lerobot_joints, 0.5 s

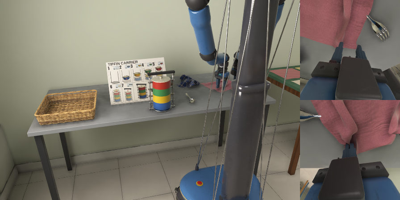R joints 13 14 66 0 -80 -113, 501 -309 15, 0 1 -100, 98 19 0, 2. L joints -46 25 53 0 -78 -18, 421 -137 33, 0 1 -100, -90 -43 0, 42. Torso joints 806. Base. Camera -1108 702 715, 89 -17 -42, -21 -98 -4
{"right_j1.pos": 12.7, "right_j2.pos": 14.0, "right_j3.pos": 66.4, "right_j4.pos": 0.3, "right_j5.pos": -80.4, "right_j6.pos": -113.4, "right_grip.pos": 2, "left_j1.pos": -46.1, "left_j2.pos": 25.3, "left_j3.pos": 52.7, "left_j4.pos": -0.3, "left_j5.pos": -78.1, "left_j6.pos": -18.3, "left_grip.pos": 45, "t1.pos": 806.5, "forward.pos": 0.0, "left.pos": 0.0, "turn_left.pos": 0.0}

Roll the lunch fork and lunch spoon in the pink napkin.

{"right_j1.pos": 12.7, "right_j2.pos": 14.0, "right_j3.pos": 66.5, "right_j4.pos": 0.3, "right_j5.pos": -80.5, "right_j6.pos": -113.5, "right_grip.pos": 4, "left_j1.pos": -44.9, "left_j2.pos": 27.4, "left_j3.pos": 46.2, "left_j4.pos": -0.3, "left_j5.pos": -73.7, "left_j6.pos": -18.5, "left_grip.pos": 45, "t1.pos": 806.5, "forward.pos": 0.0, "left.pos": 0.1, "turn_left.pos": 0.0}
